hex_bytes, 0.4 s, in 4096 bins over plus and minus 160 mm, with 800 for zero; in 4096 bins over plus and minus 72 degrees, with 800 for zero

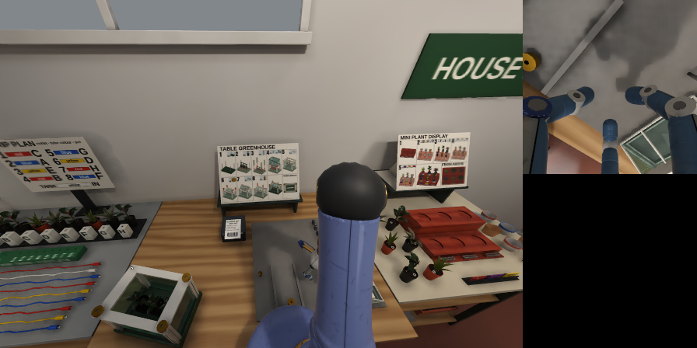R 218 717 324, -1 100 0, 94 1 33, 40, tips 0 -28 147, 24 14 146, -24 14 147. Base. Camera 805, 0 58 81, 100 0 0

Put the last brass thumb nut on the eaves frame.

80880188D800800800B91800800800800800800800800800800800800
